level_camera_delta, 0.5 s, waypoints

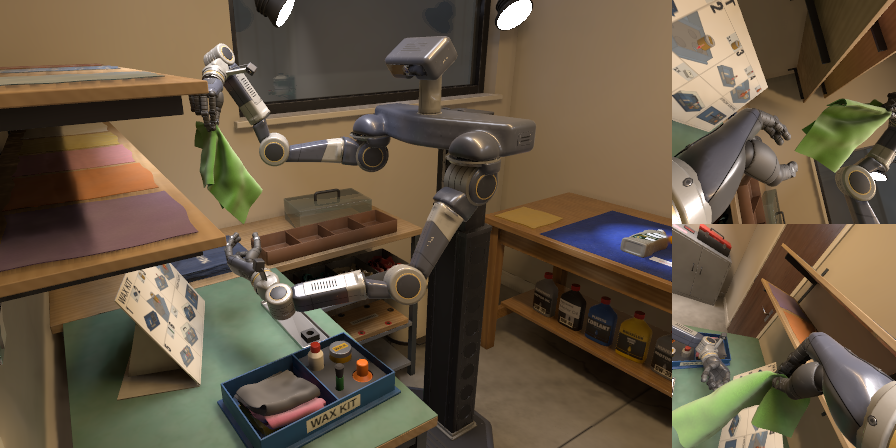R -333 190 1263, -2 95 -30, -7 -30 -95, 0, tips 16 34 126, 18 50 125, 6 46 125, -10 43 56, -22 42 51. L -256 477 1177, 2 -45 89, 99 -14 -10, 34, tips 15 -22 124, 24 -71 125, 6 -71 125, -9 -40 66, -21 -39 60. Base. Camera 1576, -1 35 94, 100 3 0

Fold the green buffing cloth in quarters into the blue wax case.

R500500500499501500500t502529489i501485494m499489494r500500500l500500500 L476491523510513495499t500500500i500501500m500500500r500500499l500500500 B500500500
